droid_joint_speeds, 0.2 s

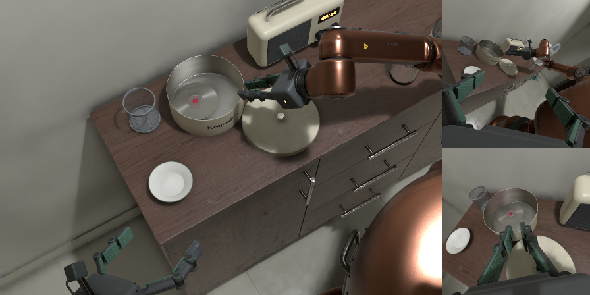R joints -7 58 17 134 -142 78 40, 492 -432 139, 71 -18 -68, -25 -97 0, 20. L joints 56 46 -32 87 -55 77 -38, 532 23 338, -23 -89 -39, -92 7 39, 138. Torso joints 386. Camera 322 265 1255, 16 -42 -89, -96 -27 -4

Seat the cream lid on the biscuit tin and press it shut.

[-1.01, -0.12, 0.35, 0.07, 0.24, -0.92, -0.55, 0.69, 0.00, 0.00, 0.00, 0.00, 0.00, 0.00, 0.00, 0.00, 0.000]
